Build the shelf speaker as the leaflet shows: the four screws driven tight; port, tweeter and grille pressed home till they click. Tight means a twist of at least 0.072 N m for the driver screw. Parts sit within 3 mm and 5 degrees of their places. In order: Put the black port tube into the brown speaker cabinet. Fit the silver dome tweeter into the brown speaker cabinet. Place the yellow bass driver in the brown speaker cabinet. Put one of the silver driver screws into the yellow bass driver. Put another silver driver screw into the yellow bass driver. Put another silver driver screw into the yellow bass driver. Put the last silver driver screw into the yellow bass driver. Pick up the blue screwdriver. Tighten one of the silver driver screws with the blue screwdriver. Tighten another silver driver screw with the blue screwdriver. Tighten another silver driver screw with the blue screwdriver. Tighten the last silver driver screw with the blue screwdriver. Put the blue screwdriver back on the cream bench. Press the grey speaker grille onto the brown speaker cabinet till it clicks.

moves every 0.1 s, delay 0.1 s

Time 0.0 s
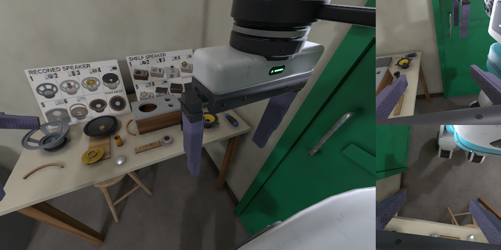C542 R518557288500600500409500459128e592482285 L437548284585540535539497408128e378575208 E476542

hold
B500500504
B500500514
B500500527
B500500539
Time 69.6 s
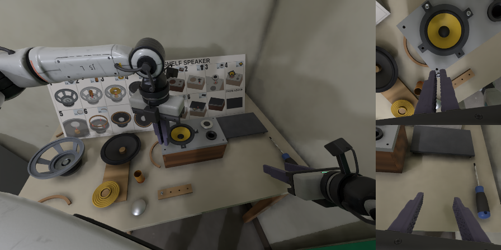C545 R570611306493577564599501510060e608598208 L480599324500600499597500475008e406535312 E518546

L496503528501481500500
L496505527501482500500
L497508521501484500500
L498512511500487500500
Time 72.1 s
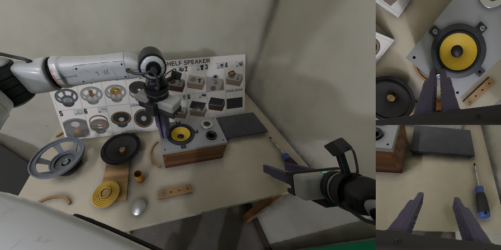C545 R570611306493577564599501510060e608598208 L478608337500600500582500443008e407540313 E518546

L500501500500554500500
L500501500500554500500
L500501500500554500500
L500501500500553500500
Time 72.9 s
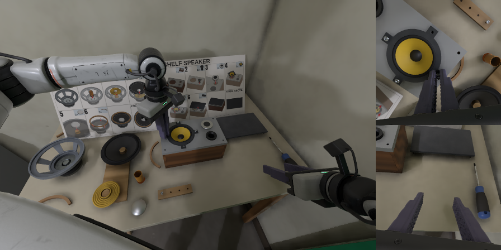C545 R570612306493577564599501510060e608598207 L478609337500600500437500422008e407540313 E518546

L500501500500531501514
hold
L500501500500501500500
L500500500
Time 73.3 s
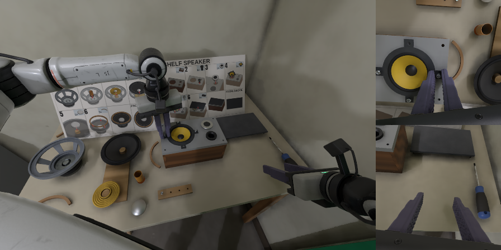C545 R570612306493577564599501510060e608598207 L478609337500600500408500460023e407540313 E518546

hold
L500498500
L500494500
L500490500
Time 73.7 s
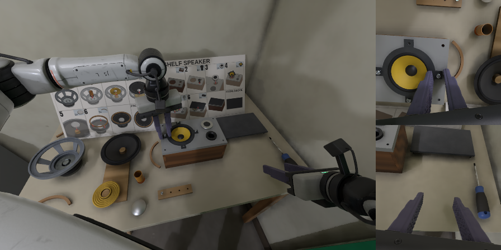C545 R570612306493577564599501510060e608598207 L478609337500600500408500460022e407540313 E518546

L500492500
hold
hold
hold
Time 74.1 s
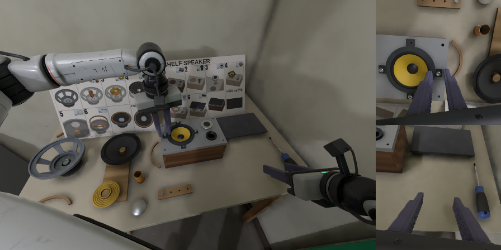C545 R570612306493577564599501510060e608598207 L478606337500600500408500460022e407539313 E518546

L500496490500494500500
L500492480500488500500
L500490475500485500500
L500490473499483500500e495493497
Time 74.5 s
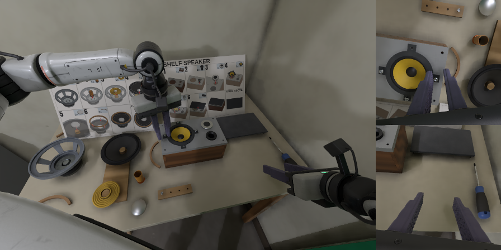C545 R570612306493577564599501510060e608598207 L478603331500600500414500449022e406539312 E518546

L499491471499483500500e496492497
L499493470500483500500
L500497469500482500500
L500502470499482500500
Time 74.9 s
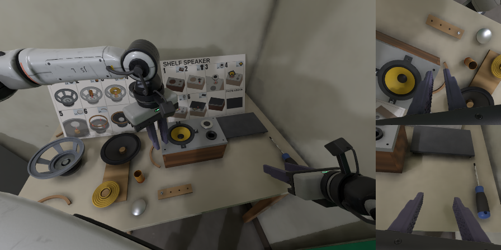C545 R570611306493577564599501510060e608598208 L478599318500600501430501428022e403535311 E518546

L500509472499483500500
L500516475499483500500
L500522478499482500500
L500525480499482500500
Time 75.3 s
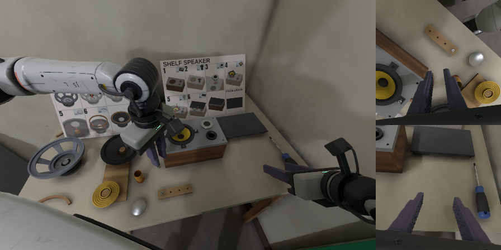C545 R570611306493577564599501510060e608598208 L478604306500600500452500412022e403537311 E518546

L500525482500483500500
L500526483500483499500
L500527484500482499500e501512500
L499527486500482500500e503512501
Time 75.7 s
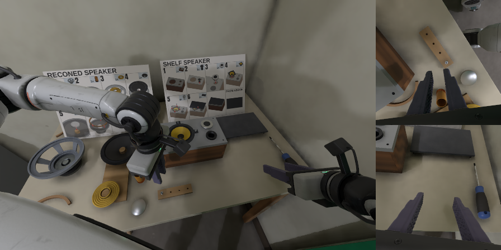C545 R570611306493577564599501510060e608598208 L478616299500600500477500403022e403543311 E518546

L500526488500483500500e504514501
L500525490500485500500e502516500
L500520495500488500500e501511500
L500516498500491500500
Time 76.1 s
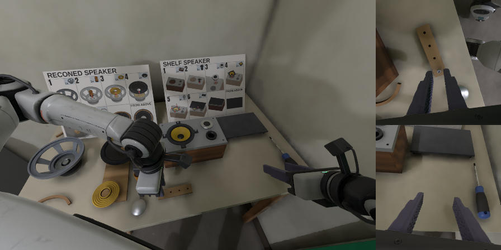C545 R570611306493577564599501510060e608598208 L478627293500600500502500400022e405549311 E518546

L500508500500495500500
L500502500
hold
hold
L500503500
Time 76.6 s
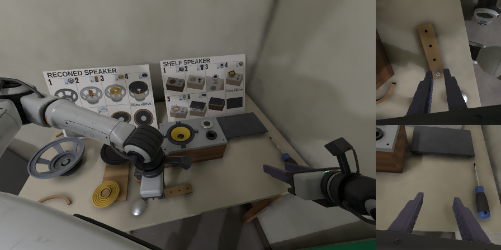C545 R570611306493577564599501510060e608598208 L478630293500600500508500400022e406551311 E518546

L499506501
L499506501500500499500
L500504500
hold
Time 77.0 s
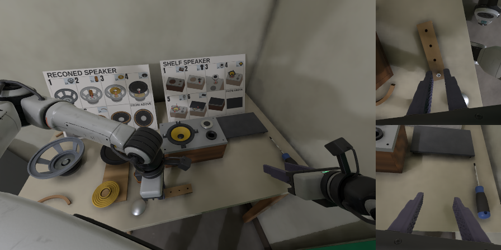C545 R570611306493577564599501510060e608598208 L477632294501600500508500400022e405552311 E518546

hold
L500500500500500500478
hold
hold
hold
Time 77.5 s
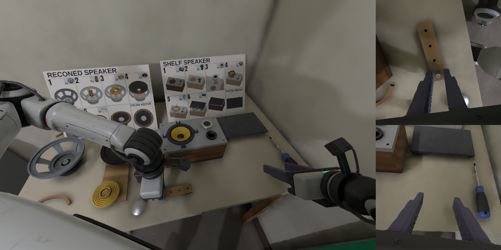C545 R570611306493577564599501510060e608598208 L478633294501600500508500400012e405552311 E518546

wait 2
L500499501
L501492501500498500500
L501484502500494500500
L503480506500489500500
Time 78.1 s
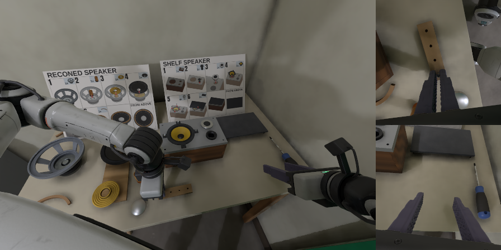C545 R570611306493577564599501510060e608598208 L478631294501600500509500400008e405551311 E518546

L505479509500484500500
L506478511500482501500
L507479511500482501500
L508479512500482500500
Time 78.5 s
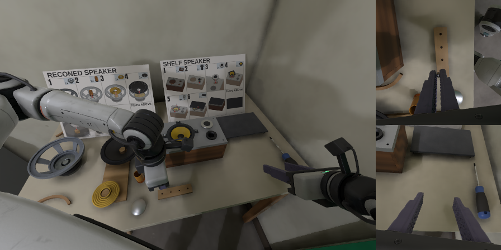C545 R570611306493577564599501510060e608598208 L480622297501600500531500405008e406548312 E518546

L507479513500482500500
L507480513500482500500
L507480513500482500500
L508480514500482500500
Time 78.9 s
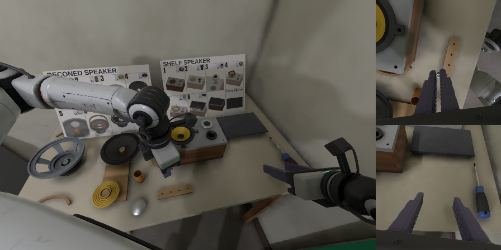C545 R570611306493577564599501510060e608598208 L483613303500600500556500417008e408544313 E518546

L508481514500482500500e507488504
L509482515501482500500e508488504
Re499498498 L509484516501482500500e509490504
L510487518500482500500
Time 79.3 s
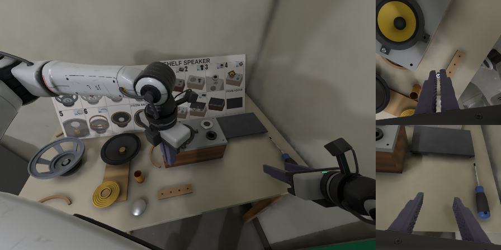C545 R570612306493577564599501510060e608598207 L486605309501600500577500436008e411540315 E518546

L511490519500482500500
L512493521501482500500
L512497522501482500500
L512502521500482500500
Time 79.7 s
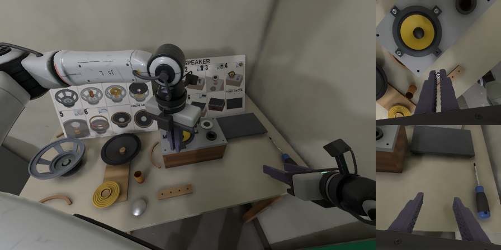C545 R570612306493577564599501510060e607598207 L491600318500600500592500460008e416537316 E518546

L511507519500482500500
L507511512501485499500
L502512505501489499500
L500508501501494500500
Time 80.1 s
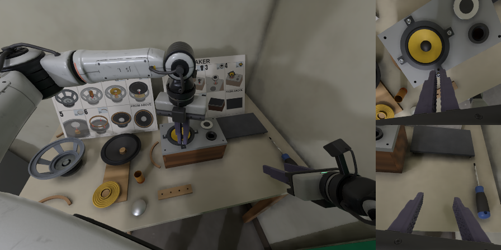C545 R570612306493577564599501510060e607598207 L496603325500600500599500485008e421539318 E518546

L500503500500498500500
hold
hold
L499502500
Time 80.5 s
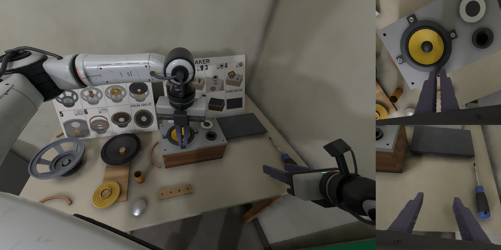C545 R570612306493577564599501510060e607598207 L496605326500600501600500491008e421540318 E518546

L499504499
L500505499
L500505500
L500504500
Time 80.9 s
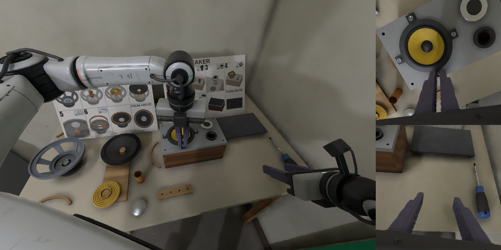C545 R570612306493577564599501510060e607598207 L496606325500600501600500491008e420540318 E518546

L500504500
L500505500
L500505500
hold
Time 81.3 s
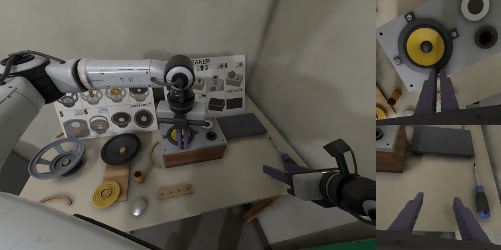C545 R570612306493577564599501510060e607598207 L496608325500600501600500491008e420541318 E518546

hold
L500502500500523500500
L500502500500546500500
L500502500500553500500
